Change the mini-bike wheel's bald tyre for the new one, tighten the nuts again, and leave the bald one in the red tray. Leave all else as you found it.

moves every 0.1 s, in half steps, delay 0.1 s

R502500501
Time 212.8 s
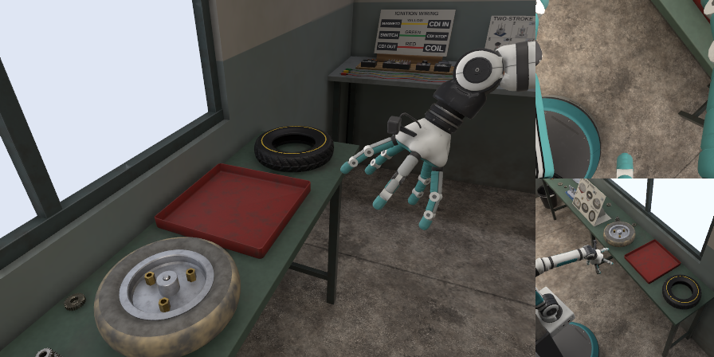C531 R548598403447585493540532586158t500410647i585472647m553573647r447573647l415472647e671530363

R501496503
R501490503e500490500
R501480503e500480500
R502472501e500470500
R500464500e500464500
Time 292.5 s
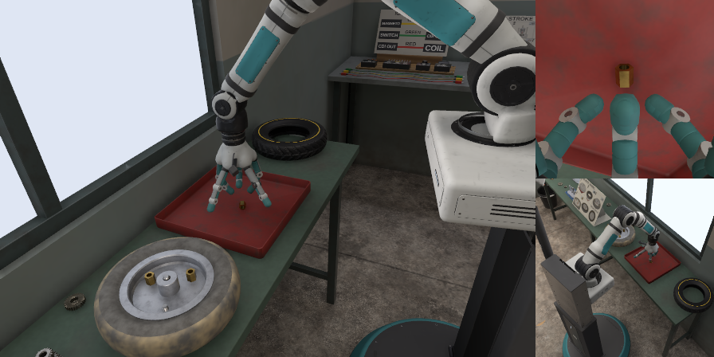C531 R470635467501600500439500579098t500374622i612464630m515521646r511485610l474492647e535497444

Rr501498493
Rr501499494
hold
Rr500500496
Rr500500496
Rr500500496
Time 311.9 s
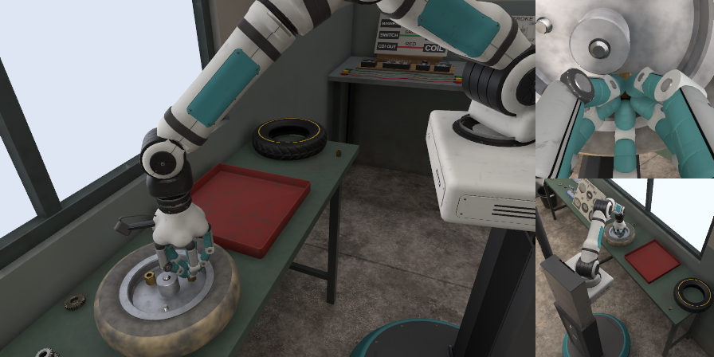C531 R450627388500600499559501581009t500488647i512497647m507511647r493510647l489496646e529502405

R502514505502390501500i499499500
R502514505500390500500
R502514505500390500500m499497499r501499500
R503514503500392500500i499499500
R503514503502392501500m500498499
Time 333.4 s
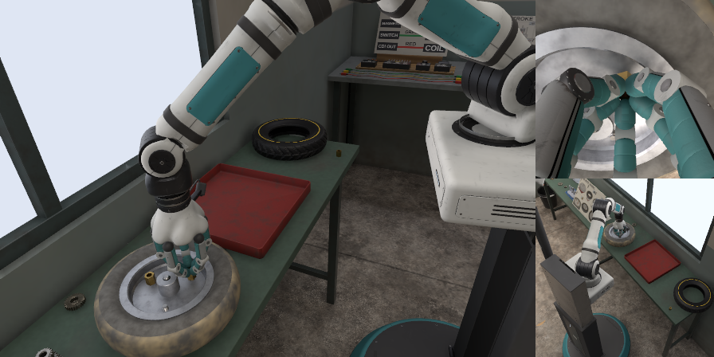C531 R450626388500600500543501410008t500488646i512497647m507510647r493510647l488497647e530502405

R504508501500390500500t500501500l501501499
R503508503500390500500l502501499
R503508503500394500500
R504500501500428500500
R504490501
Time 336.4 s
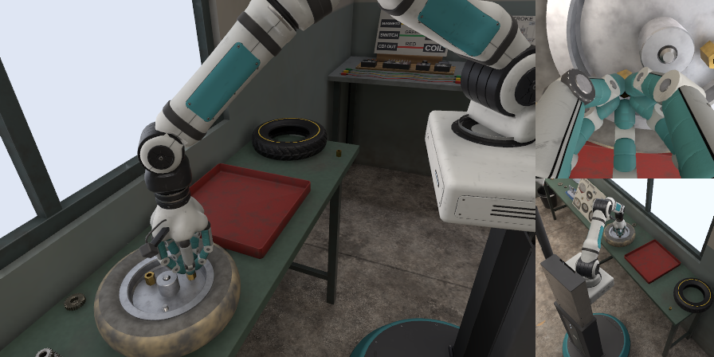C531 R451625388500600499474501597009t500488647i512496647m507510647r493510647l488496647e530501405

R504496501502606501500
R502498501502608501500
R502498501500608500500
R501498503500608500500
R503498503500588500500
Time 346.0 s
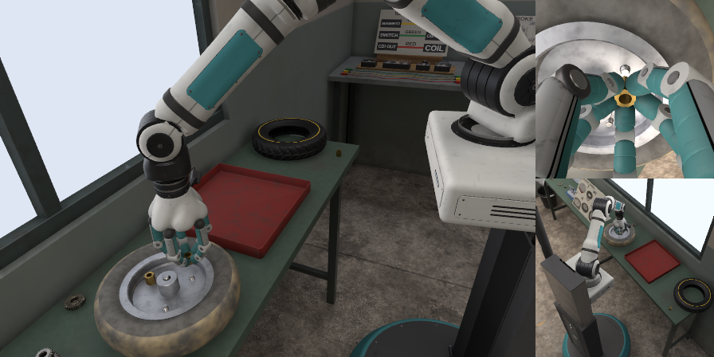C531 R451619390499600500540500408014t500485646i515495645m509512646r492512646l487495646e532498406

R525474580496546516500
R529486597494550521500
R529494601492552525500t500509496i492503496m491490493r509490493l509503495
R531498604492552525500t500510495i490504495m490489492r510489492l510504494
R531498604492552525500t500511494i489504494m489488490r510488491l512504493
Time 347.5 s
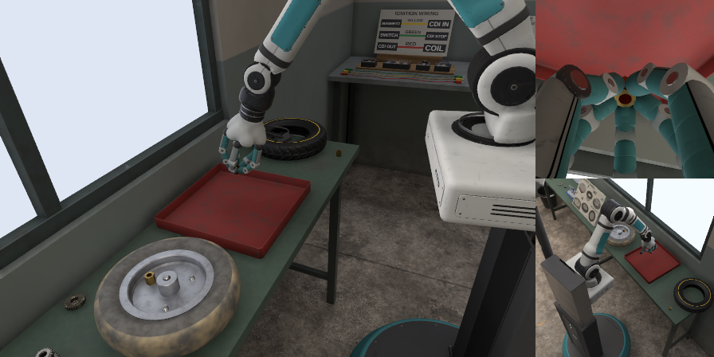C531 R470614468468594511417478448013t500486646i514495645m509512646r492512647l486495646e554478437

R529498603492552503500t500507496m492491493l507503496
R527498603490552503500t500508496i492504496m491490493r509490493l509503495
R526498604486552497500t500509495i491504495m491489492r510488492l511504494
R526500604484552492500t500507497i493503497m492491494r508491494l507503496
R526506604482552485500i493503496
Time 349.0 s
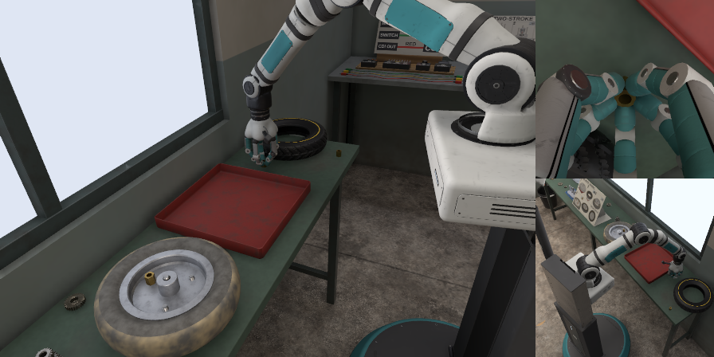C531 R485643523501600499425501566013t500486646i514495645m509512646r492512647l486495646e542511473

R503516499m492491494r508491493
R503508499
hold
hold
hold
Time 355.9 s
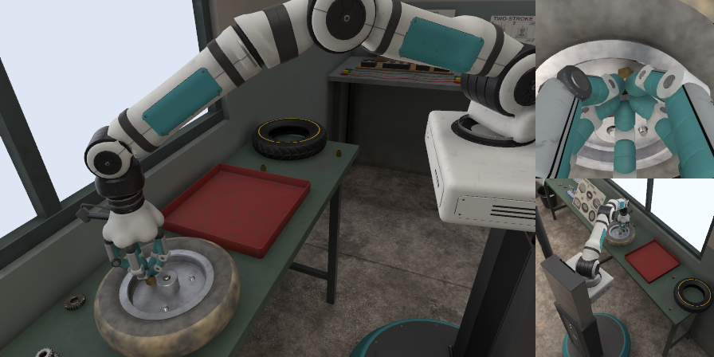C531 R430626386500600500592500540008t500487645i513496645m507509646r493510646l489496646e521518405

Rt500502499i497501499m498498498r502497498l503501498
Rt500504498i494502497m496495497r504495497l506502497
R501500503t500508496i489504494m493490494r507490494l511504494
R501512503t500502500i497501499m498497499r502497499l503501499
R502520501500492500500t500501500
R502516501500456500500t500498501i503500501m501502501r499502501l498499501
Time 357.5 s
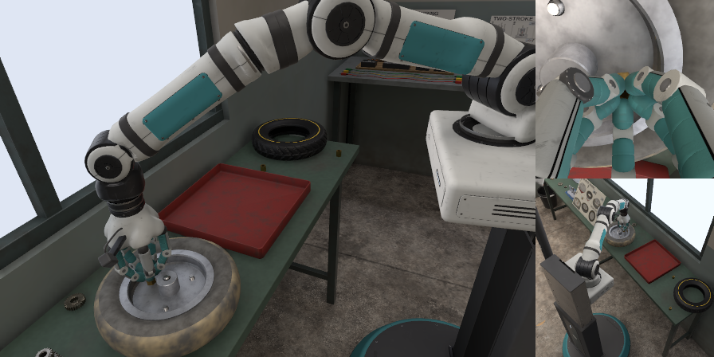C531 R430627386500600500440500580007t500487647i513496647m507509646r493507645l489495646e520520404

R504518501500392500500
R504518501498390499500r500507503l495502503
R504518501498390499500l495503503
R504518501500390500500m499500500r500508504
R504518501500392500500r499508504l494503504
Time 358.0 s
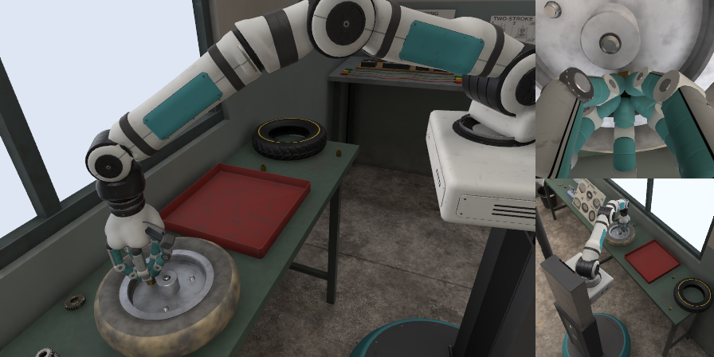C531 R430627386500600500400500493008t500487647i512496647m508510647r494508646l490495646e520520405

R502518501501392498500l493503504
R502520501499390497500r498508504
R504520501499390497500r497508504l492503503
R504520501498392499500r496509504l491504503
R504520500500392500500r495509504
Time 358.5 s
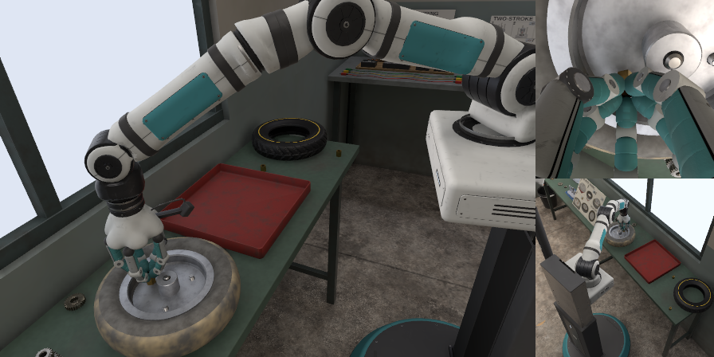C531 R430627386500600501452500413008t500487647i512496647m509511647r496508646l491496646e520520404

R506518502501390498500r494509505l493502503
R506518502501390498500r494511506l502499499
R506518502501390498500r494511506l505498498
R504514501500394500500i499498500r500499499
R504504501500426500500i499497501r502494497
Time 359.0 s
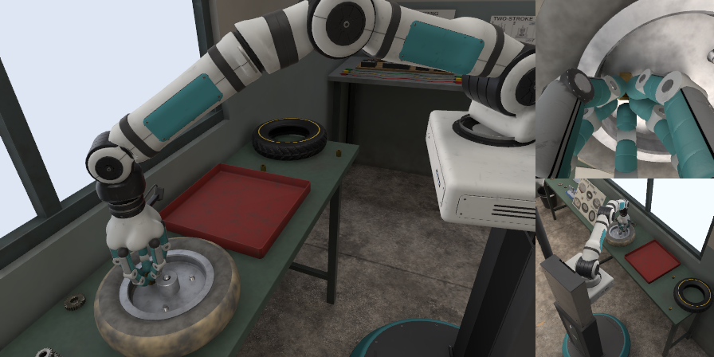C531 R430627386500600501547501412013t500489646i512499646m505511647r490517650l486497648e520520404

R504492501498472499500t500499501i499496501m503498500r503493497l502499499
R502488501500528500500
R503490503499576502500m501499500
R504492501499602502500i499500500r501499499
R504496501500608500500i499501499
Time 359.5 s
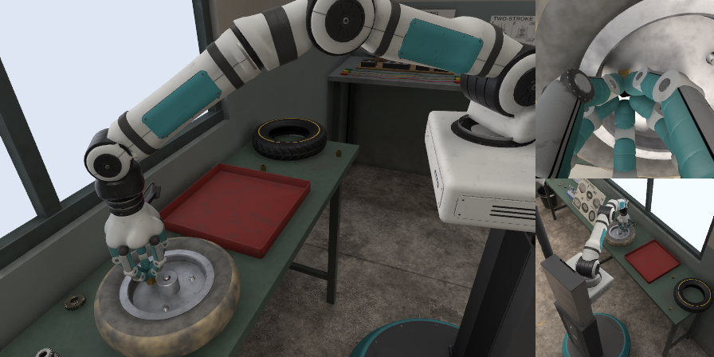C531 R430626386500600500534500406009t500487647i512495647m507509647r492511648l488496647e521519404

R502498501500608500500
R502498501500606500500
R504496501500606500500
R504498501500608500500
R504498501500608500500
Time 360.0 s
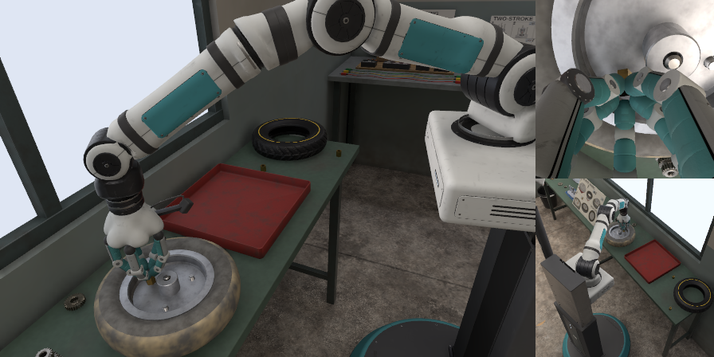C531 R430626386500600500440501420009t500487647i512496647m507510647r493510647l488496647e521519404

R502498501500608500500
R501498503500608500500
R503498503500608500500
R504498501500608500500
R502498501499608502500
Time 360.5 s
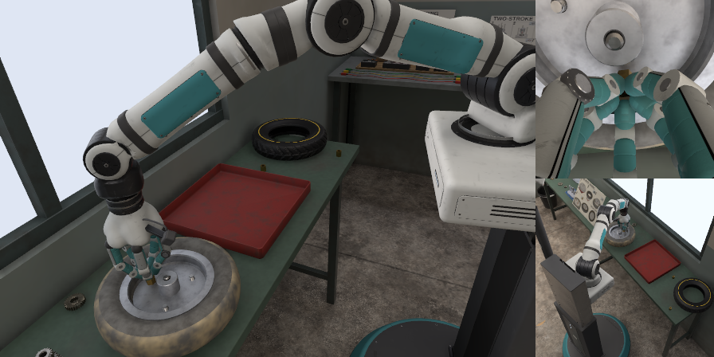C531 R430626386501600500400501507009t500487647i512496647m507510647r493510647l488496647e521519405

R502498501499606502500
R504498501500606500500
R504498501500608500500
R504498501500608500500
R502496501500608500500
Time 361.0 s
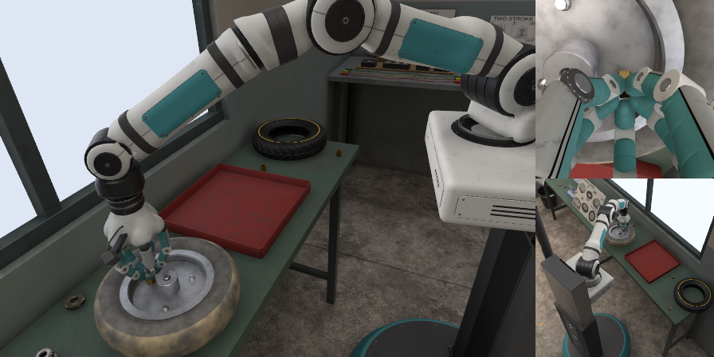C531 R430626386500600500452500588009t500487647i512496647m507510647r493510647l488496647e521519405

R501496503500608500500
R503498503500608500500
R504498501500606500500
R504498501502606501500
R502498501502608501500
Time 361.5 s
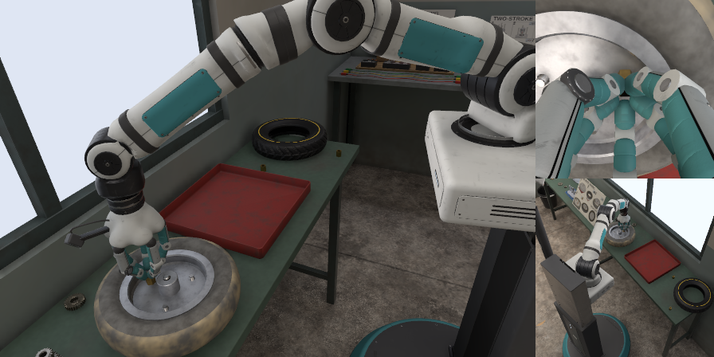C531 R430626386500600499547500588009t500487647i512496647m507510647r493510647l488496647e521519405

R502498501500608500500
R502498501499580502500
R504498501499538502500
hold
hold
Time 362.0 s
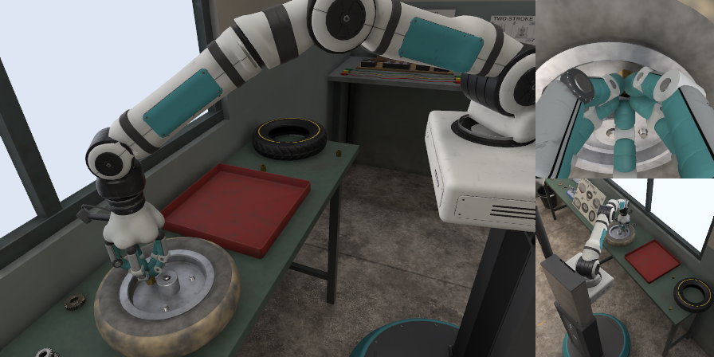C531 R430626386499600500592501540009t500487647i512496647m507510647r493510647l488496647e521518405

hold
R502506501
R502514501501492498500
R504512501501454498500
R502508501500416500500
R502508501500396500500
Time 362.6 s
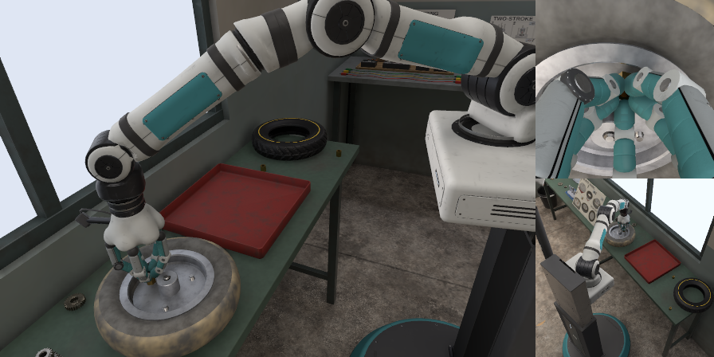C531 R430627386500600500585500552009t500487647i512496647m506510646r492510647l488496647e520520404

R502508501500392500500
R504508501498390499500m502500501r502499499
R504508500498390499500t500501499l502501499
R504508500498392499500m503500501
R504508500500392500500
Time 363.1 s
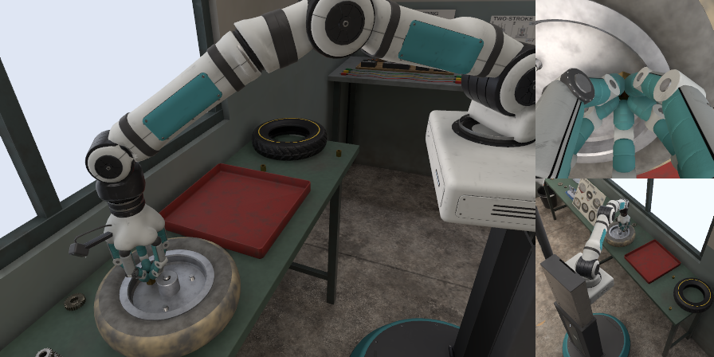C531 R430627386500600500505500600009t500487647i512496647m505510646r492510647l488496647e520520405

R504508501500390500500m504500502r503499499
R504508501498390499500t500501500
R504508501498392499500
R504508500501392498500m504501502r503499499
R504508500501390498500i499501500l502502499
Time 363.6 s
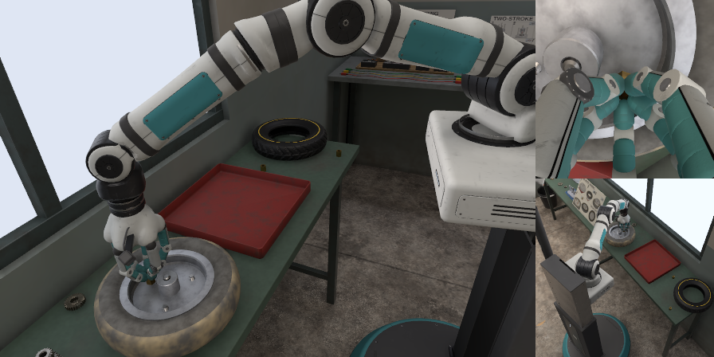C531 R430627387500600500419500559008t500487647i512496647m506509646r492510647l488495647e520520405

R504508500499390497500t500502499m505501502r502500499
R504508501498392499500
R504508501500392500500i499502499m505502503r501500500
R506508502500390500500
R504508501500390500500t500502499l502503500
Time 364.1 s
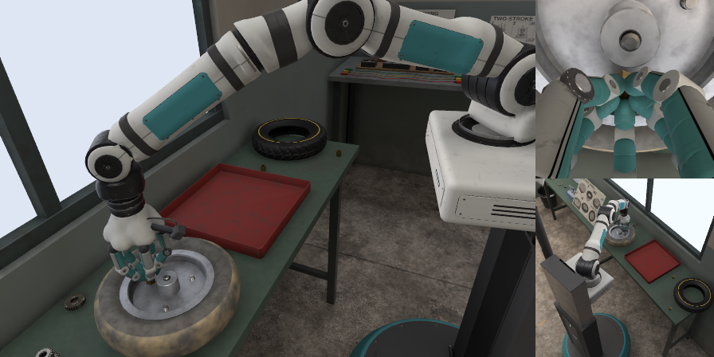C531 R430627386500600500406500465009t500487647i512496647m508510647r493510646l488496646e520520405

R504508501500392500500t500502499m499500500
R504508500500392500500m497499498
R504508500501390498500
R504508500501390498500t500501500i498500500m496498498
R504508500500392500500t500500501i497500499m496497497
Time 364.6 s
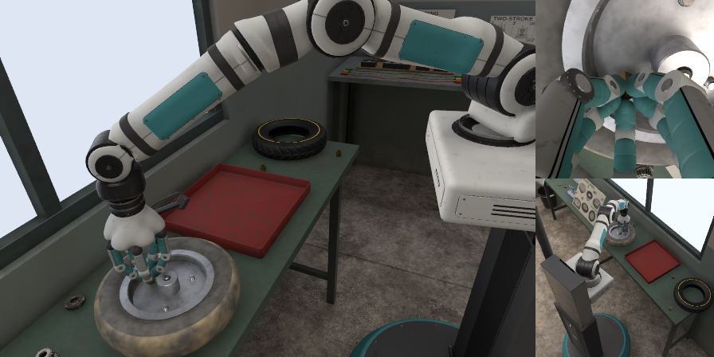C531 R430627386500600500479500402010t500488646i513497647m509512648r493510647l489496647e520520404

R504508501500392500500t500499500r500498499
R504508501500390500500t500500499i497499499l500502499
R504510501500390500500t500500499i497499499m497497498
R504510501500392500500
R504508501501392498500i497499499m497497498
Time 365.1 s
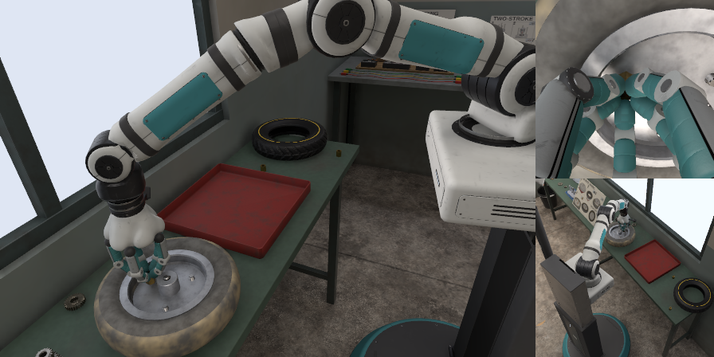C531 R430627386499600500571501429010t500487646i512497647m507511647r493510647l489496646e520520404

R504508501501392498500
R504502501500418500500m498496498
R504492501498460499500i497498499l500503499
R504488501500516500500m498496499l500503500
R504490501499568502500t500501500i499500500m500499500r501499500l500501500
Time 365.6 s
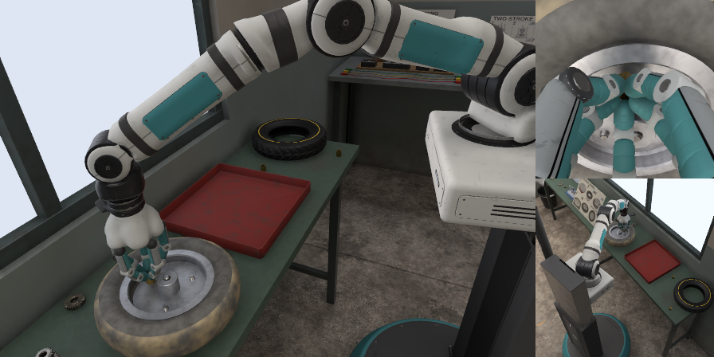C531 R430626386500600500600500497009t500487646i511496646m506510646r492510647l488497646e520520404

R504492501499598502500i500501500m501500501l501500500
R504496501500608500500t500501500r501499500l501500500
R502498501500608500500
R502498501500606500500i500500499
R504498501500606500500i500500499
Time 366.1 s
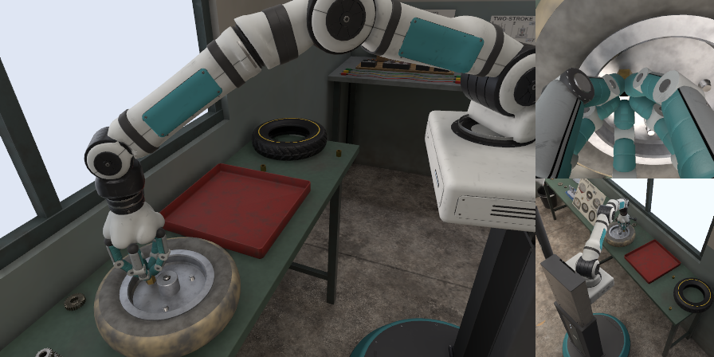C531 R430625386500600500566500425009t500487647i512496647m507510647r492510647l488496647e521518405

R504498501500608500500i499500500
R502498501500608500500i499500500
R502496501500608500500i499500500
R504498501500608500500
R504498501500608500500
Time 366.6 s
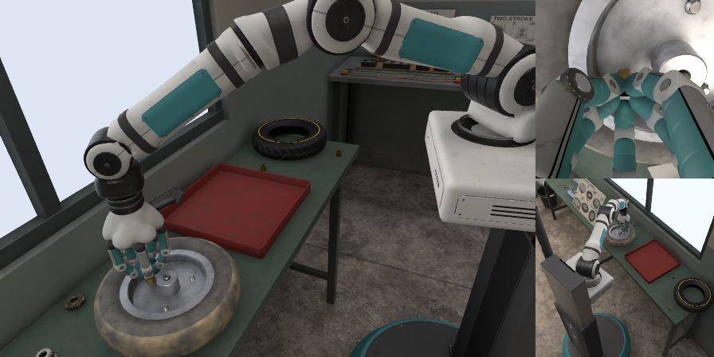C531 R430625386500600500473500404009t500487647i512496647m507510647r492510647l488496647e521519405

R502498501500606500500
R501498503500606500500
R503498503500608500500
R504496501500608500500
R502496501500606500500
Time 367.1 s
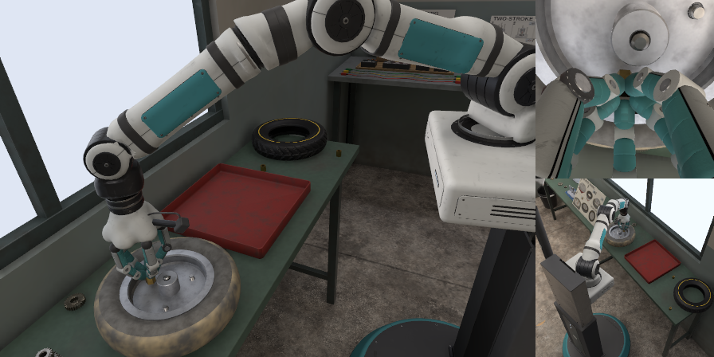C531 R430626386501600500404501470009t500487647i512496647m507510647r492510647l488496647e521519405

R502498501499606502500
R504498501499608502500
R504496501500608500500
R502498501500608500500
R501500503500608500500
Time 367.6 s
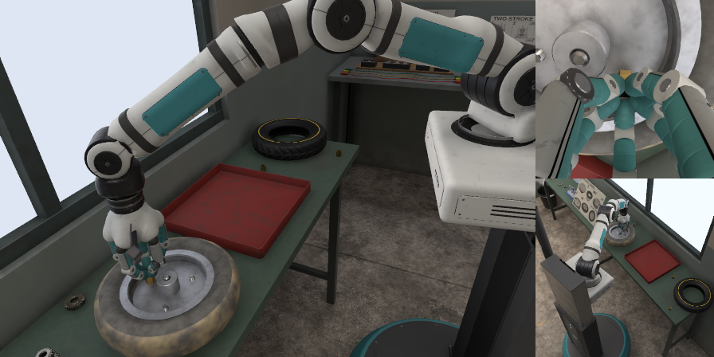C531 R430625386500600500423500564009t500487647i512496647m507510647r492510647l488496647e521518405

R504498501500606500500
R504496501500606500500
R504496501500608500500
R502498501500608500500
R502498501500608500500
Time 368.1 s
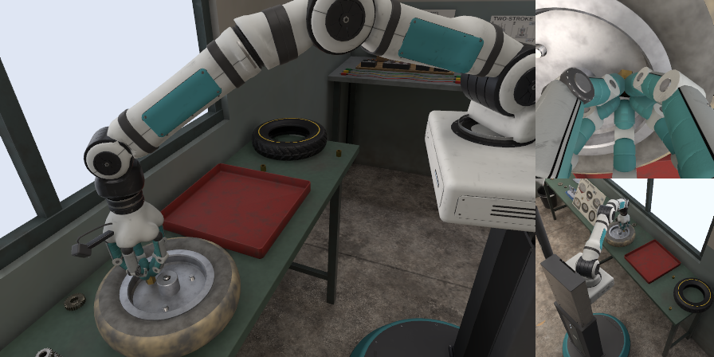C531 R430625386500600500511500599009t500487647i512496647m507510647r492510647l488496647e521519405

R504498501502606501500
R503496503502606501500
R502496501499594502500
R502498501499556502500
R504498501
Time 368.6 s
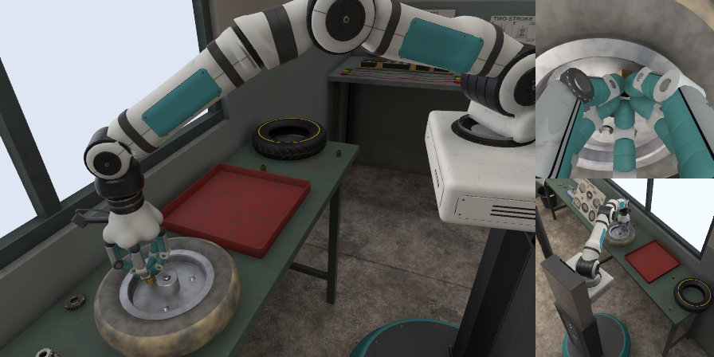C531 R430625386500600500588500548009t500487647i512496647m507510647r492510647l488496647e521518405

hold
hold
R502508501
R502516501500492500500
R504512501500456500500
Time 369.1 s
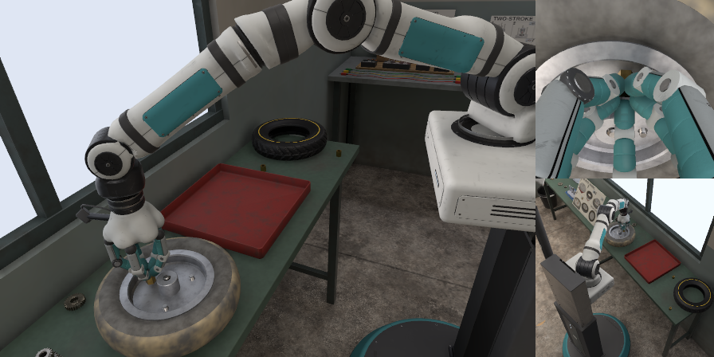C531 R430626386500600500591500541009t500487647i512496647m507510647r492510647l488496647e521519405

R504508501500416500500
R502508501501396498500m501500500
R502508501499392497500
R504508501498390499500l501500499
R504508501498390499500r502499499
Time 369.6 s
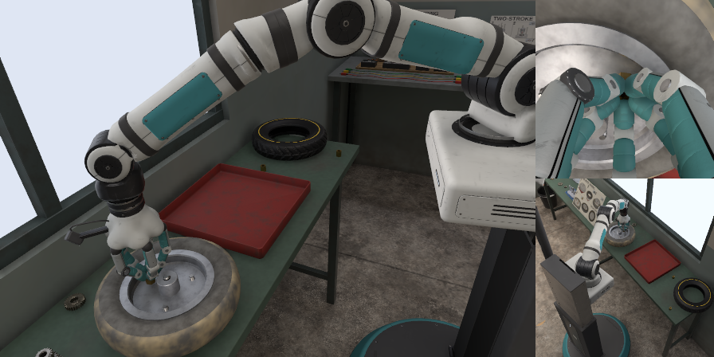C531 R430627386500600500543500590009t500487647i511497646m506510646r492510648l488496647e520520404

R504508501500392500500m502499501
R504508501500392500500m503499501
R504508500500390500500i501500501r503499498
R504508501500390500500
R504508501501392498500m504499501l502501499
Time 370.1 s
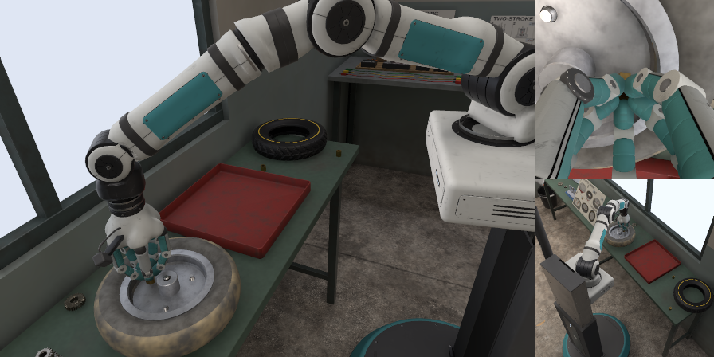C531 R430627386499600500448500585009t500487647i511496646m506510646r492510647l488496647e520520404

R504508501501392498500t500501499
R504508501499390497500i501499501m502499500r503499499
R504508501498390499500t500502499m499499499l502502499
R504508501500392500500
R504508501500392500500
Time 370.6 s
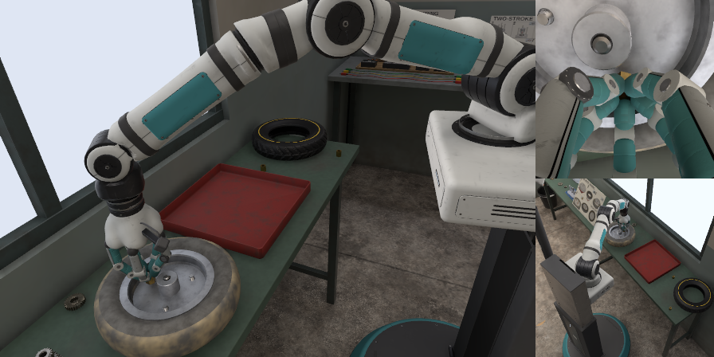C531 R430627386500600500400500503009t500487647i511496646m508510647r493509646l488495647e520520405

R504508501500390500500
R504508501500390500500m499500500r502500500
R504508501500392500500l502503499
R504508501500392500500
R504508501500390500500r501500500
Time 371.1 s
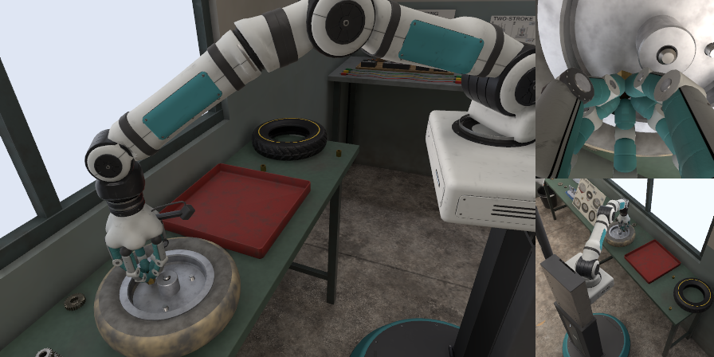C531 R430626386500600500443500418009t500488647i512496647m508511647r494509646l489496646e520520405

R504510501500390500500t500502500i500499501
R504510501500392500500m499499499l501502500
R504510501500392500500
R504510501500390500500i499498501r500500501
R504510501500390500500r499500500
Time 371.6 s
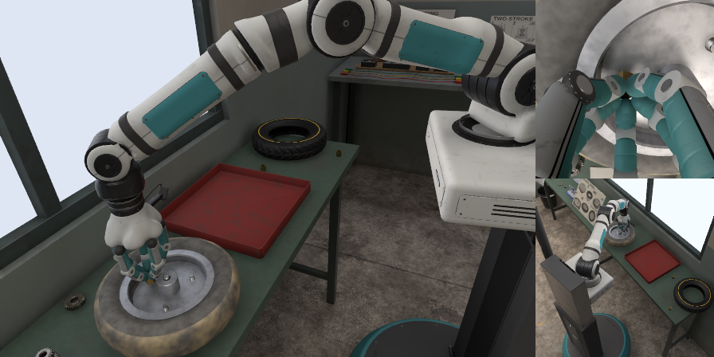C531 R430626386500600500537500407008t500489647i512497647m508511647r494510646l489497647e520520405

R504510501500392500500t500501499r499500500
R504510501500392500500t500500499i499497500
R504510501500390500500t500499500i499497500l501501499
R504504501500418500500m499498499
R504492501500462500500r499499501
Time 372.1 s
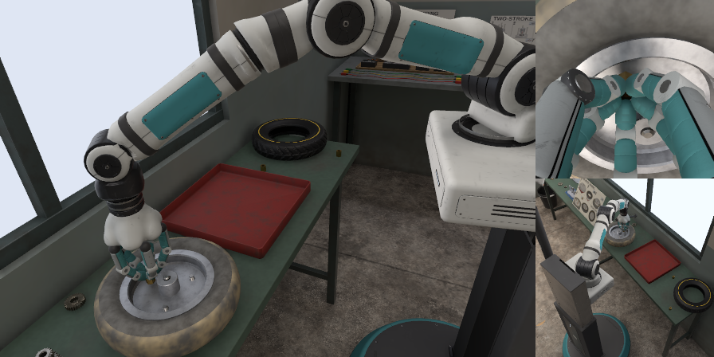C531 R430626386500600500598500481010t500488647i512497647m508511647r494510646l489497646e520520404

R504488501500516500500m498497499l501500500
R504490501499568502500r500499500l500499500
R504494501499598502500i500501500m499499500
R504496501500606500500i500501499
R504498501500608500500
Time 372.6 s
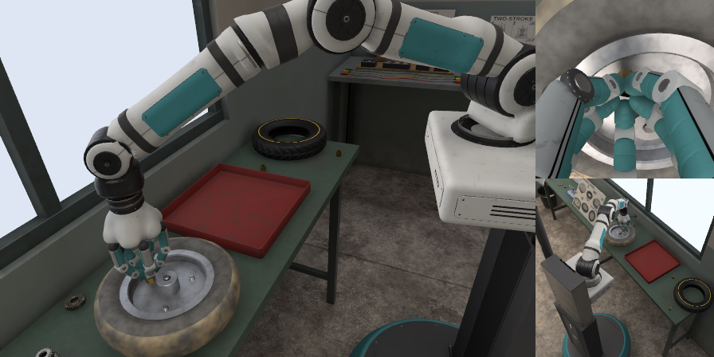C531 R430625386500600500590500456009t500487647i512495647m507510647r493510647l488496647e521518405

R504498501500608500500
R502496501500608500500
R501496503500608500500
R504498501500606500500
R504498501500606500500
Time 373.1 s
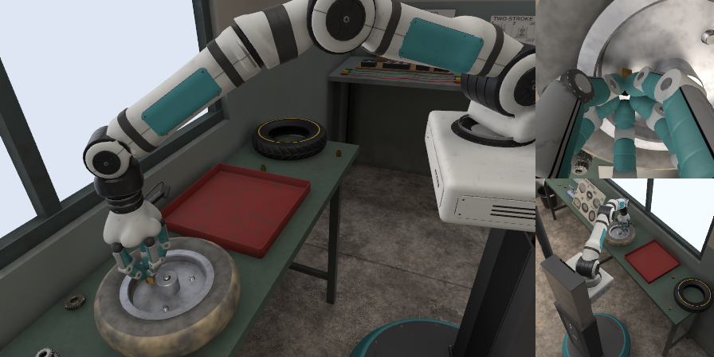C531 R430625386500600500512500401009t500487647i512496647m507510647r493510647l488496647e521518405

R502498501500608500500
R502498501500608500500
R504498501500608500500
R504498501500606500500
R501498503500606500500
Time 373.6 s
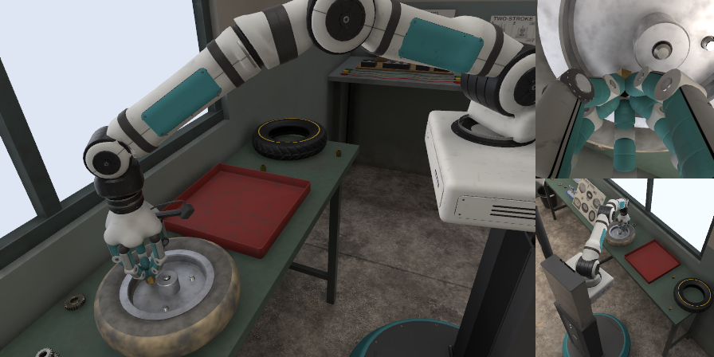C531 R430625386500600500423500436009t500487647i512496647m507510647r493510647l488496647e521518405

R501498503500608500500
R504498501502608501500
R504498501502608501500
R502496501499606502500
R502496501499606502500
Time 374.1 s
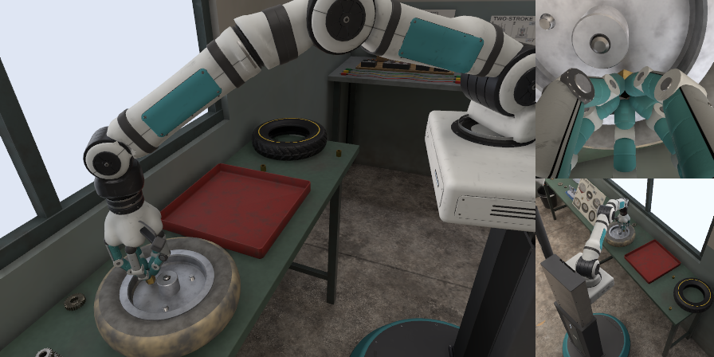C531 R430625386500600501404500529009t500487647i512496647m507510647r493510647l488496647e521519404

R504498501500608500500
R504498501500608500500
R502498501500608500500
R502496501500608500500
R504498501500606500500
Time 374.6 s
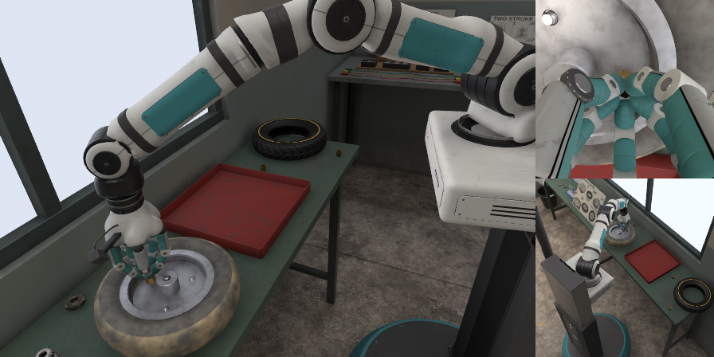C531 R430625386500600500472500596009t500487647i512496647m507510647r493510647l488496647e521519405

R503498503499606502500
R503498503499608502500
R502496501500608500500
R502498501500606500500
R502498501500594500500
